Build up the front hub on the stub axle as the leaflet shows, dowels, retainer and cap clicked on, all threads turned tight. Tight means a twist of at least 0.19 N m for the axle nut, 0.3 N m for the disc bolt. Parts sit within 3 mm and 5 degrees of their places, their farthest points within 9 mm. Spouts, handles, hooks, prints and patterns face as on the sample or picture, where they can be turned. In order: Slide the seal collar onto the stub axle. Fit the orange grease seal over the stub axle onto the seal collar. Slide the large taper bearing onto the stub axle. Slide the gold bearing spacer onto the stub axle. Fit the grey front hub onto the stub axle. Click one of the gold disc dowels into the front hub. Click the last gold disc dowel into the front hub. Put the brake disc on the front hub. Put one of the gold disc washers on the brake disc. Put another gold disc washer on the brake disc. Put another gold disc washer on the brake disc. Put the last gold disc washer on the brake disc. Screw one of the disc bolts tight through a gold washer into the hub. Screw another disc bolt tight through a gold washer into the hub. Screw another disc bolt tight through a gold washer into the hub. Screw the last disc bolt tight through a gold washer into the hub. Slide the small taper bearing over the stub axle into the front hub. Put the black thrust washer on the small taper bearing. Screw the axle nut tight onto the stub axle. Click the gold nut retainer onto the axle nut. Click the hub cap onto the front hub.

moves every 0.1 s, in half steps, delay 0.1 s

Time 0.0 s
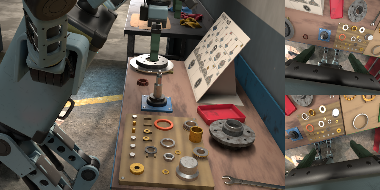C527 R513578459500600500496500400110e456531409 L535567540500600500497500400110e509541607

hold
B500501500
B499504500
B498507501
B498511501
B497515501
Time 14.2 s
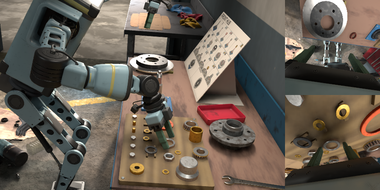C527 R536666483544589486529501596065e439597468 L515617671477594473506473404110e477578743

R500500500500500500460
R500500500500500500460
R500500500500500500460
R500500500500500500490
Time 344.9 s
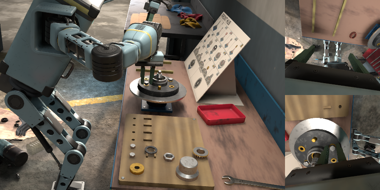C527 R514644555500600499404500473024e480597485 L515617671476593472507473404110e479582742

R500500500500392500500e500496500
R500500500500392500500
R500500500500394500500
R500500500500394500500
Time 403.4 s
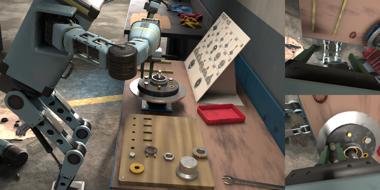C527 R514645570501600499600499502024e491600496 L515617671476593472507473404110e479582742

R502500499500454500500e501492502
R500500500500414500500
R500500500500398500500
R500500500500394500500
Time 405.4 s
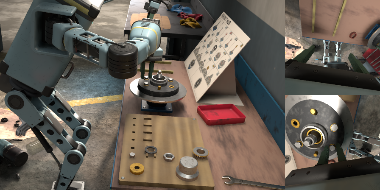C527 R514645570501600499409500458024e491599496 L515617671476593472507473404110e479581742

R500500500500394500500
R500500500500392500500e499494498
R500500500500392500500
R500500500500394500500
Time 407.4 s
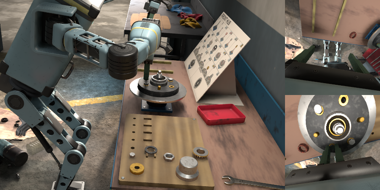C527 R514645570500600499482499402016e491599496 L515617671476593472507473404110e479582742

R499500498500606500500
R499500498500606500500
R499500498500606500500e499496496
R499500498500608500500
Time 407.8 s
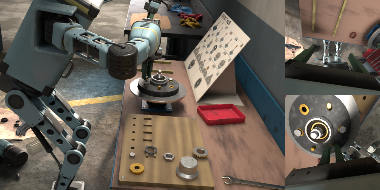C527 R514645570500600499417500444016e491599496 L515617671476593472507473404110e478581743

R499500498500608500500
R499500498500606500500
R499500498500606500500
R499500498500606500500e499496498
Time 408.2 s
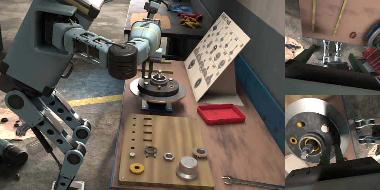C527 R514645570500600500402500521016e491599496 L515617671476593472507473404110e479581742

R497500499500606500500
R497500499500606500500
R497500499500606500500
R497500499500606500500e499496498
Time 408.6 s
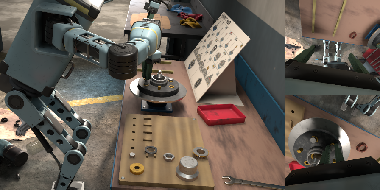C527 R515645570501600500448501585016e491599496 L515617671476593472507473404110e479582742

R497500499500606500500
R497500499500606500500
R497500499500606500500
R497500499500606500500
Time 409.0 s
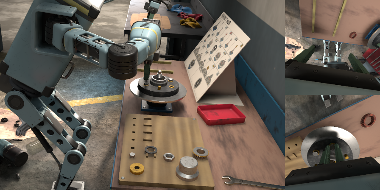C527 R515645570501600500525500597016e491599496 L515617671476593472507473404110e479582742

R498500501500606500500e499496498
R498500501500606500500
R498500501500606500500
R498500501500600500500
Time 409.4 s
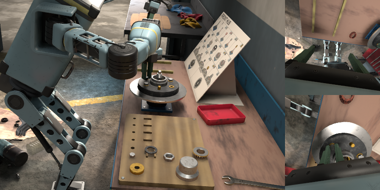C527 R514645570501600499587499549016e491599496 L515616671476593472507473404110e479582742

R498500501500562500500
R498500501500522500500
hold
hold
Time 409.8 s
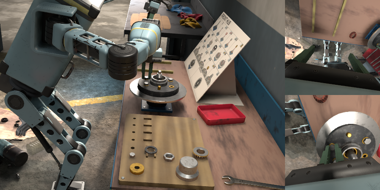C527 R514645570501600499600499503016e491600496 L515617671476593472507473404110e479582742

R498500501500500500510
R498500501500500500508
hold
hold
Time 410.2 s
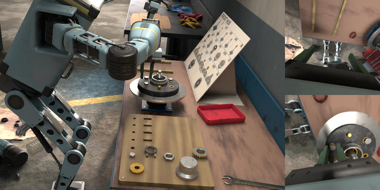C527 R514645570501600499600499503024e491600496 L515617671476593472507473404110e479582742

R502500499500492500500
R502500499500456500500e500494500
R500500500500420500500
R500500500500404500500
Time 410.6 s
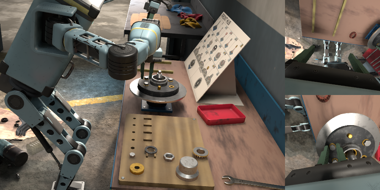C527 R514645570501600499599499517024e491599496 L515617671476593472507473404110e479582742

R500500500500400500500
R500500500500398500500e500496500
R500500500500400500500
R500500500500400500500
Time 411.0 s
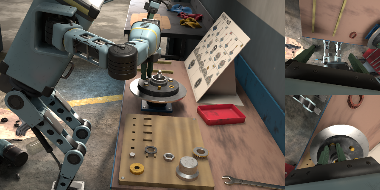C527 R514645570501600500561500579024e491599496 L515617671476593472507473404110e479582742

R500500500500400500500
R500500500500400500500e501496502
R500500500500398500500
R500500500500398500500
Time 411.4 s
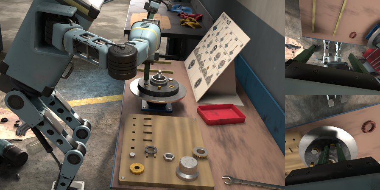C527 R514645570501600500490500599024e491599496 L515616671476593472507473404110e479582742

R500500500500400500500
R500500500500400500500e500496500
R500500500500400500500
R500500500500400500500
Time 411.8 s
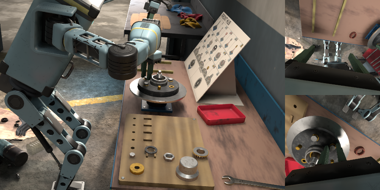C527 R514645570500600500424501564024e491599496 L515617671476593472507473404110e479582742

R500500500500400500500
R500500500500400500500e499496498
R500500500500400500500
R500498500500400500500
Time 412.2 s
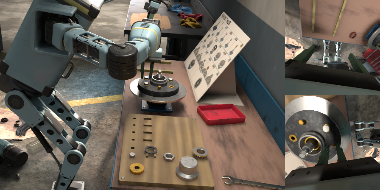C527 R514645570500600499400500494024e491599496 L515617671476593472507473404110e479581742

R500500500500398500500
R500500500500398500500
R500500500500406500500e500496500
R500500500500442500500
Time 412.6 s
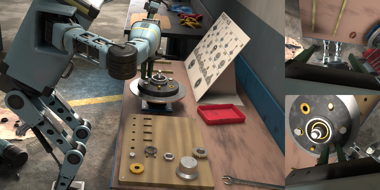C527 R514645570501600499432500427024e491600496 L515617671476593472507473404110e479581742

hold
hold
R500500500500500500476
hold
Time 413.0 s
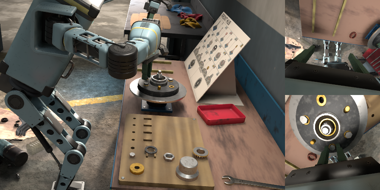C527 R514645570501600499453500412024e491599496 L515617671476593472507473404110e479581742

hold
hold
R499500498500508500500
R499500498500542500500
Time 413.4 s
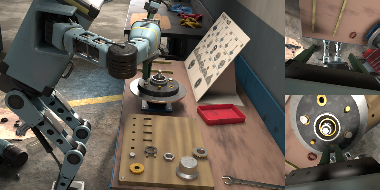C527 R514645570501600500453500412016e491599496 L515617671476593472507473404110e479581742

R499500498500570500500
R499500498500554500500
R499500498500524500500
hold
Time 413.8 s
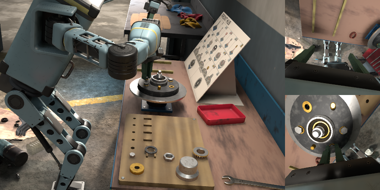C527 R514645570501600500427500432016e491599496 L515617671476593472507473404110e479581743

hold
R499500498498506501510
R499500498498504501508
hold
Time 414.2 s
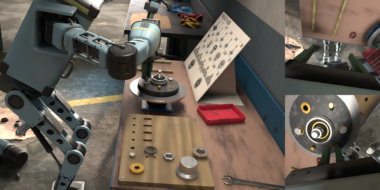C527 R514645570501600500426500433019e491599496 L515617671476593472507473404110e479581742

hold
hold
hold
R499476498500498500500
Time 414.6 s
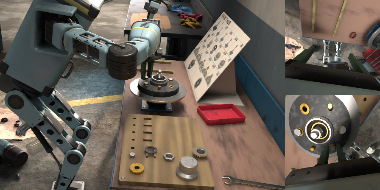C527 R514645570501600499425500434024e491599496 L515617671476593472507473404110e479581742

R499452492500492500507
R498450461500490500500e476472472
R492464427500492500500e448478446
R489484403501494502500e427492432
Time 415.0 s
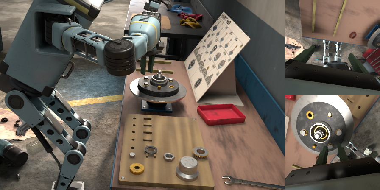C527 R514636564501600499428500430031e489595494 L515617671476593472507473404110e479581742

R490502394501494502500e413504428
R489516392500492500500e407506436
R490524394500490500500e406504445
R491526396500492500500
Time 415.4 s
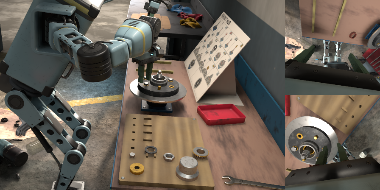C527 R511637541500600500432500426031e471595479 L515616671476593472507473404110e479581742

R490528394498492501500
R490528394498492501500
R491526396500492500500
R491526396499492498500
